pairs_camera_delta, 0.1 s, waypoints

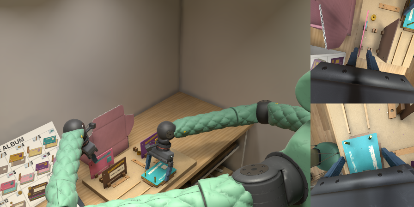R 8 318 1571, -21 94 26, -74 -33 59, 110. L -282 244 1524, 22 67 71, 74 37 -57, 26. Camera 1942, -2 -86 -51

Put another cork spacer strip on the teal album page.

R: position x=+0 y=-20 z=-6 rotation rx=+0.0 ry=-0.1 rz=-0.2 | L: position x=+0 y=-1 z=+0
